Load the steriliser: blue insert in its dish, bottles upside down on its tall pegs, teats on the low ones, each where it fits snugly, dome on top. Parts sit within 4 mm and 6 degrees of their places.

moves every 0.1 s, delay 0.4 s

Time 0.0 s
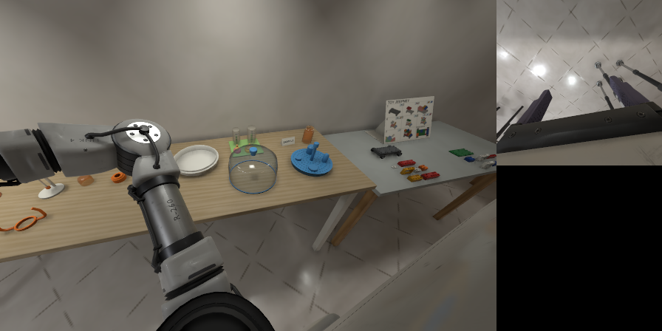C542 R388582252500600501590499543110e446548315 E475541

hold
B503500496
B511500487
B523499474
B535498460
B545497449
B553496439
B560495432
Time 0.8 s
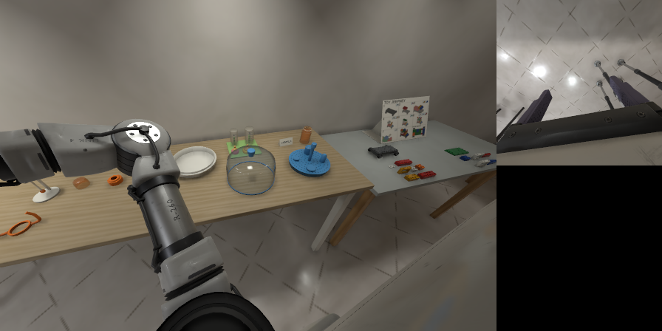C541 R388582252500600501590499543110e446548316 E475541

B564494427
B565494425
B565494426
B562494428
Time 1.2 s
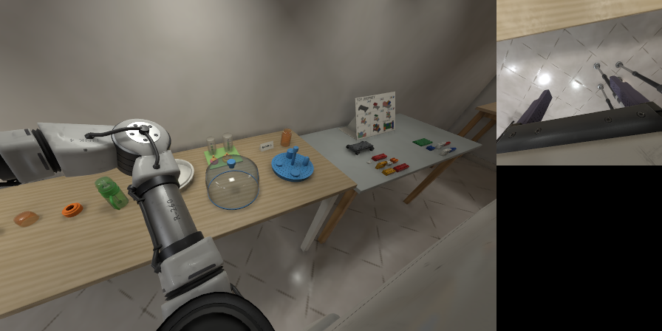C542 R388582252500600501590499543110e447548315 E475541

B557495434
B550496441
B542497452
B532498463
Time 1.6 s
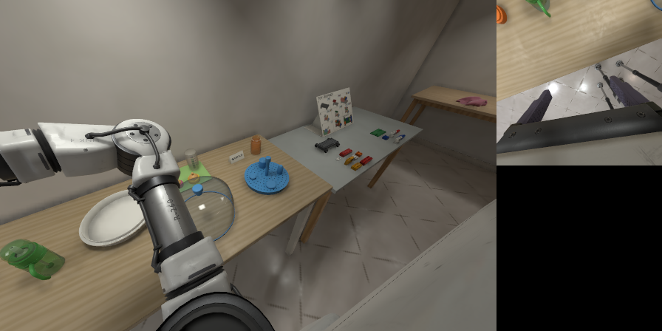C542 R388582252500600500590499543110e447548315 E475541

B521499476
B509499489
hold
hold
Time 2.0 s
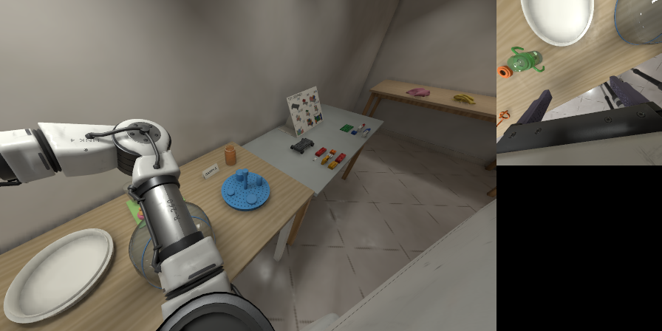C542 R388582252500600500590500543110e447548315 E475541

hold
hold
hold
hold
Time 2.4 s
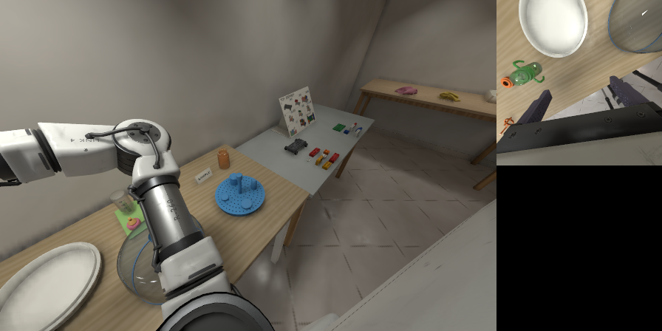C542 R388582252500600501590500543110e446548315 E475541

E501500
E515500
E542500
E577500
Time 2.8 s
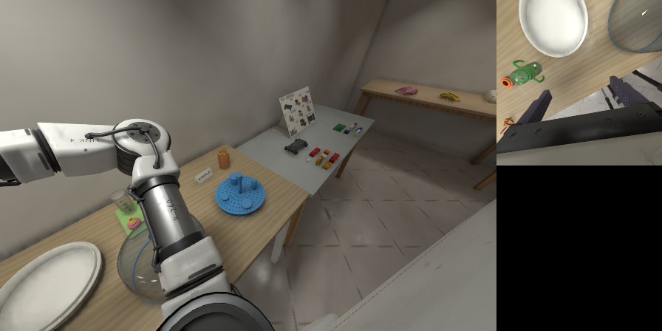C542 R388582252500600501590499543110e446548315 E475541

E609500
E630500
E635500
E624500
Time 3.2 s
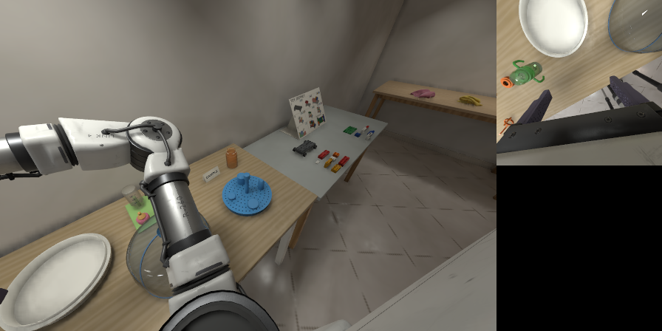C542 R392582266500600501595499530110e459548321 E482541

E599500
E563500
hold
hold
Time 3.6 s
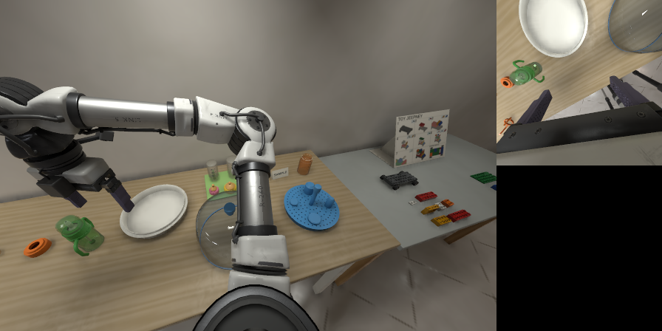C542 R427582316501600500597499477110e513548328 E514541

hold
hold
hold
hold
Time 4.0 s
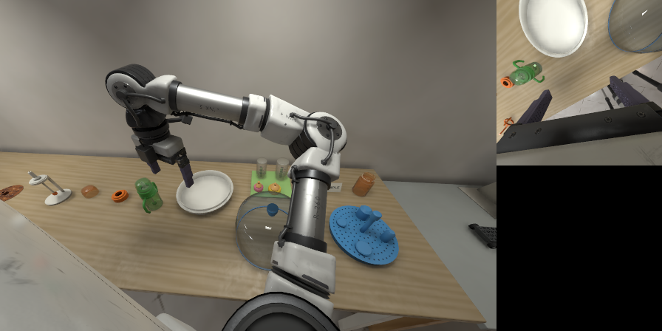C542 R448582329501600500590499456110e534548322 E526541

R512502499500501500468
R526504499500502500500
R541506499500504500500
R550507498500505500500
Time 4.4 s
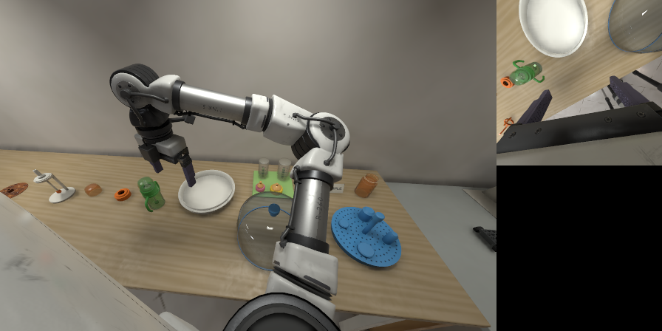C542 R448582329501600500590499456110e534548322 E526541

R555508498500506500500e552505470
R557508498500506500500e552499462
R557508497500505500500e549505461
R557508497499505500500e545504457
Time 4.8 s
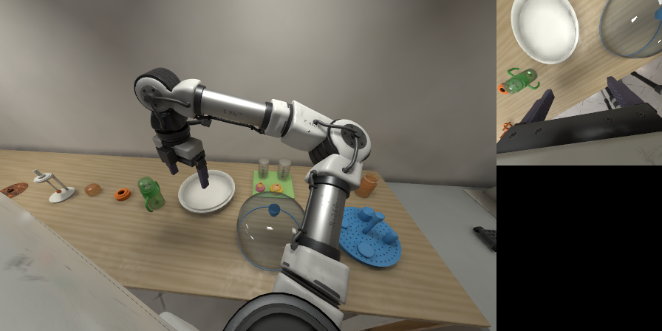C542 R464585328500600500587500452086e549551317 E526541

R558509498499505499500e542502452
R558508498500506499500e537504451
R557508497500506500500e533501447
R557508498500506500500e528503448
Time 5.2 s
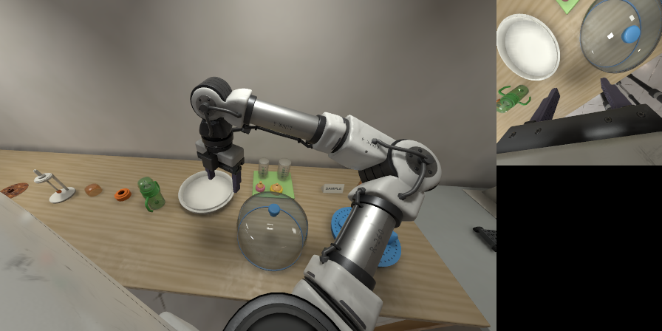C542 R487588327500600500583500445078e570553300 E526541

R557509498500505499500e523500447
R557509498500505499500e518501449
R558508497500506499500e515505452
R557509497500506500500e511504454
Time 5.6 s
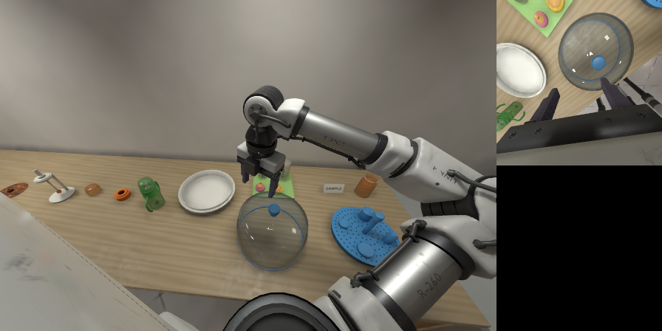C542 R511592326500600500578500438078e585554278 E526541

R557509498500505500500e507500456
R557508498500505499500e505502461
R557508497500506499500
R557509497500506500500e503509472
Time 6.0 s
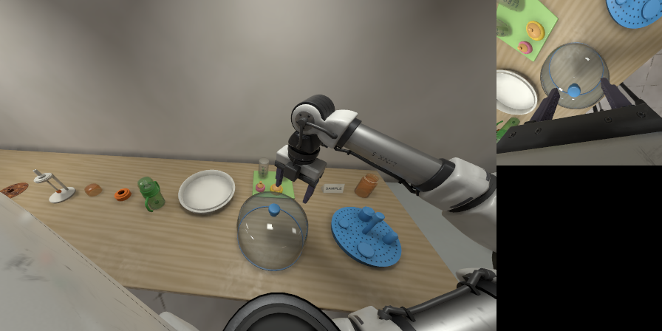C542 R538596325500600500572500431078e591556257 E526541

R558509497500506500500e499497472
R557509497500506499500e498495476
R557508497500505499500e499501483
R556509497500505499500e501508488
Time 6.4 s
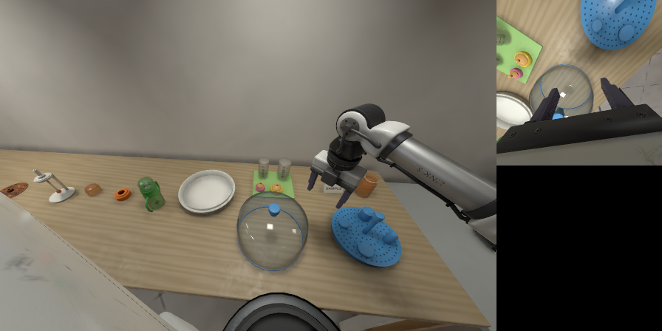C542 R559599324499600500567500426078e593558243 E526541

R556509497500506499500
R553508497500506499500
R542507498500504500500
R530505499500502500500
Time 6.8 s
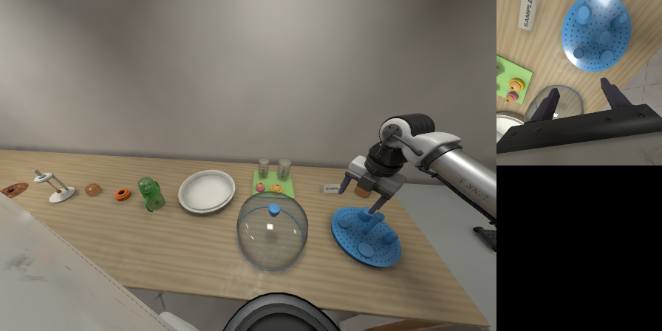C542 R583603323499600500562500421078e593559235 E526541

R515502500500501499500
R505501500
hold
hold
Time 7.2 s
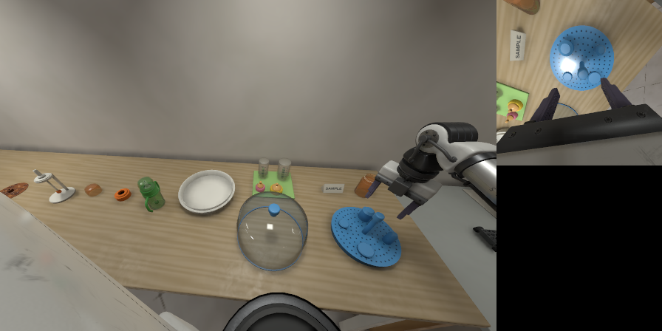C542 R601606322499600500556500417078e593562234 E526541

hold
hold
R498511500500500500464
R497523499
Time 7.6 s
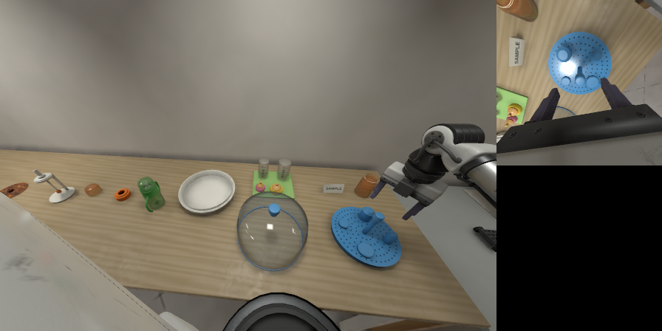C542 R602606322500600500556500417078e594562234 E526541

R497533498
R498535498
R499529500
R500520500
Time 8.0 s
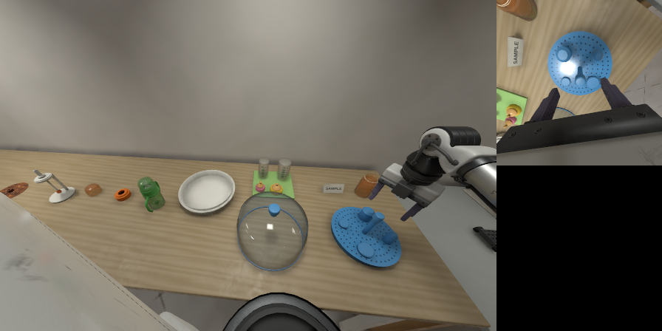C542 R601610322500600500556500417078e594564233 E526541

R500510500
hold
R500500500
hold
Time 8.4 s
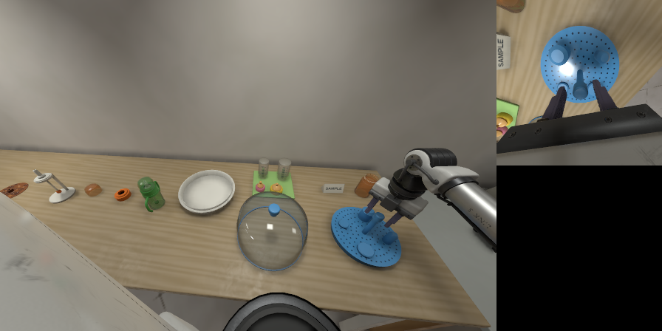C542 R601622321500600500556500417042e595570232 E526541

R500500500500500500477
hold
hold
hold
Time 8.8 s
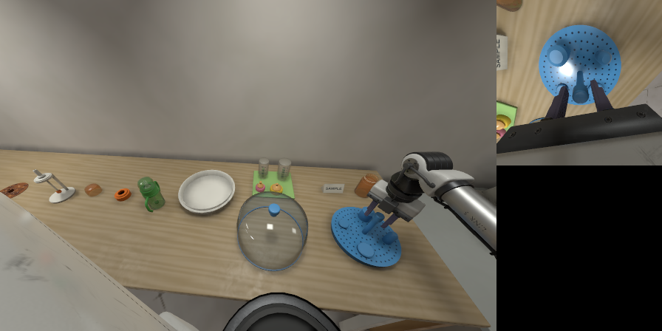C542 R601623321500600500556500417042e595570232 E526541

hold
hold
R500498500
R499489501
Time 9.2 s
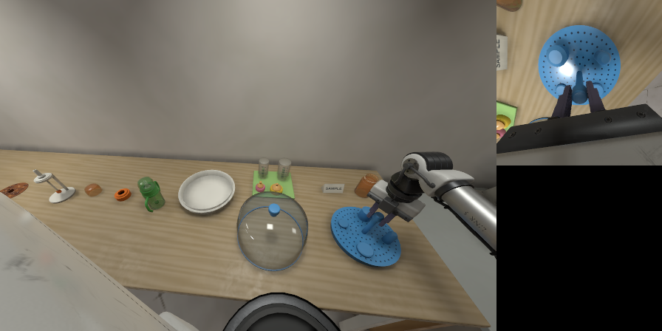C542 R601623321500600500556500417025e595570232 E526541

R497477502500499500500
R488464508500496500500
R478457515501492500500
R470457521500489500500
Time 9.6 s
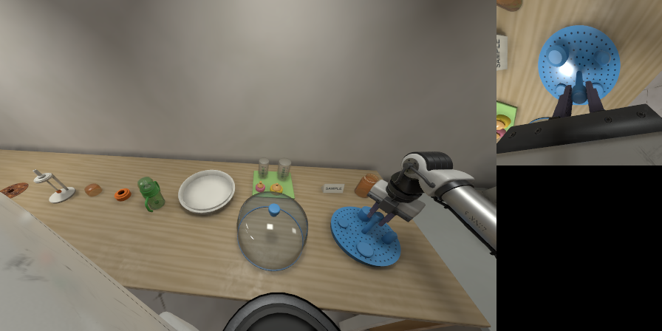C542 R601622321500600500556500417025e595569232 E526541

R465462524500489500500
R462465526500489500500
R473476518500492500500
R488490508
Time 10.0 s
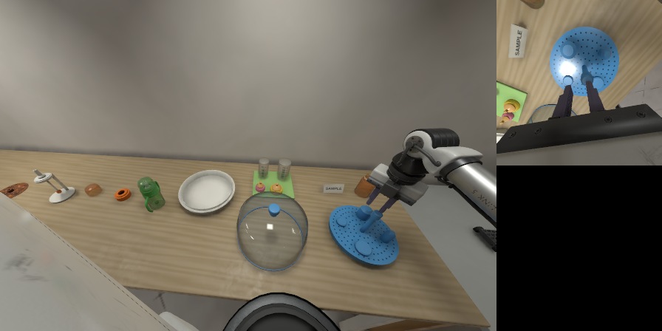C542 R593605327500600500564500423019e594561238 E526541

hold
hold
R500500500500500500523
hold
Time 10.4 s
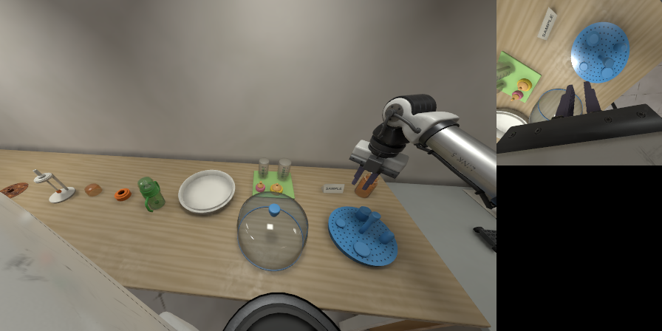C542 R582595334501600500572500431019e593556247 E526541

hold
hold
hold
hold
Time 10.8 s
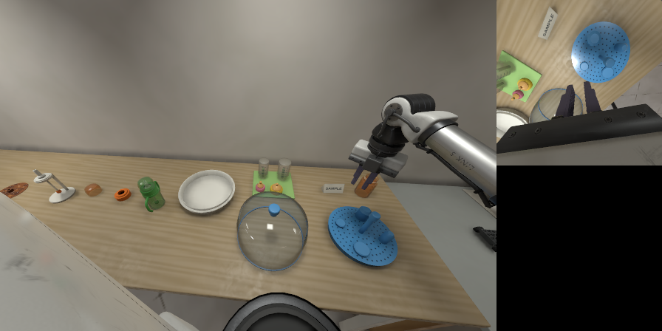C542 R582595334500600500572500431019e592556247 E526541

R504503497
R511509492
R519516485
R527523479
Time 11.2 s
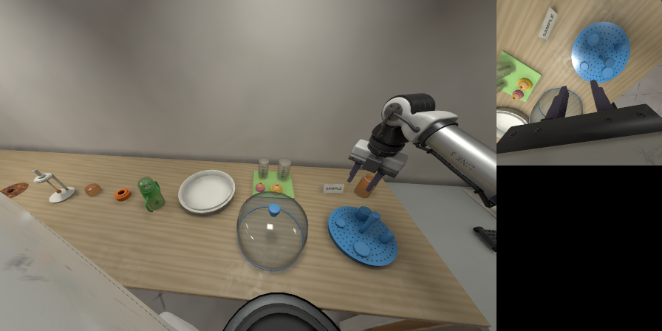C542 R582595334500600500572500431042e592556247 E526541

R530529477
R529535478
R521537484
R511537492
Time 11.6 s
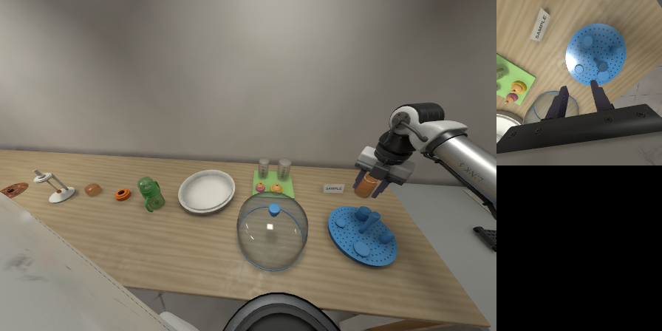C542 R589602329500600500572500431042e594560240 E526541

R503531497
R500523500
R500514500
hold
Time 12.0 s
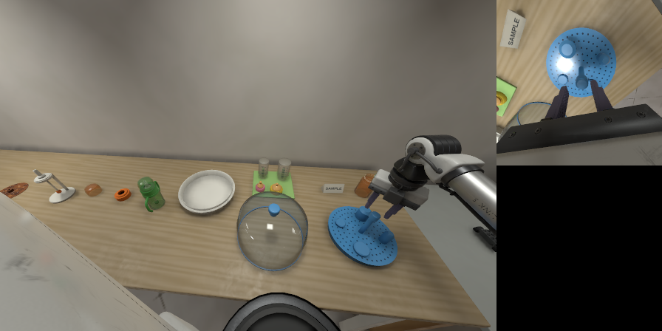C542 R598616322500600500572500431042e595569233 E526541

hold
R500500500
hold
R500500500500500500477
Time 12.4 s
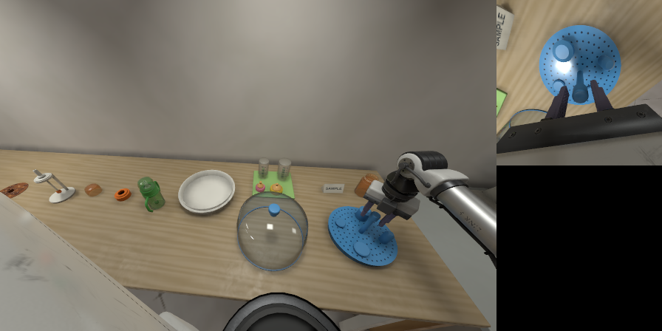C542 R598623322500600500572500431042e595572232 E526541

hold
hold
hold
hold
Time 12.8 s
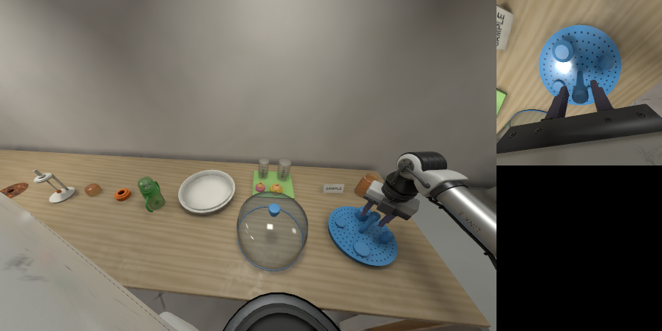C542 R598623322500600500572500431042e595572232 E526541

hold
R500494500
R500483501
R496469505500497500500
